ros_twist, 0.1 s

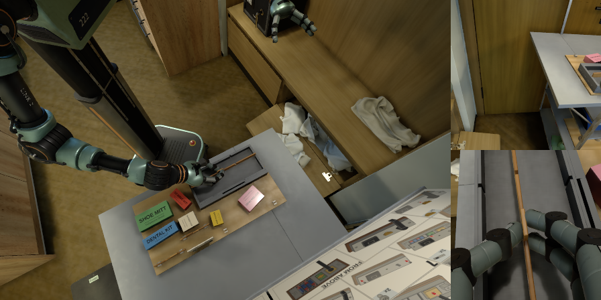R 486 -241 66, 61 43 -66, 62 -78 6, 0, tips 0 -9 145, 12 6 146, -12 7 147. L 636 269 257, 55 -81 -20, -82 -57 6, 126, tips 0 75 145, 12 -74 147, -12 -74 147. Base. Camera 602 -469 830, -14 38 -91, 96 26 -4

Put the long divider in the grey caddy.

right_twist: {linear: {x: 0.004, y: 0.000, z: -0.014}, angular: {x: 0.00, y: 0.00, z: 0.00}}
right_gripper: {position: 0.000}
right_thumb: {thumb_x: 0.000, thumb_y: 0.000, thumb_z: 0.000}
right_index: {index_x: 0.000, index_y: 0.000, index_z: 0.000}
right_middle: {middle_x: 0.000, middle_y: 0.000, middle_z: 0.000}
left_twist: {linear: {x: 0.000, y: 0.000, z: 0.000}, angular: {x: 0.00, y: 0.00, z: 0.00}}
left_gripper: {position: 0.126}
left_thumb: {thumb_x: 0.000, thumb_y: 0.000, thumb_z: 0.000}
left_index: {index_x: 0.000, index_y: 0.000, index_z: 0.000}
left_middle: {middle_x: 0.000, middle_y: 0.000, middle_z: 0.000}
cmd_vel: {linear: {x: 0.000, y: 0.000}, angular: {z: 0.00}}
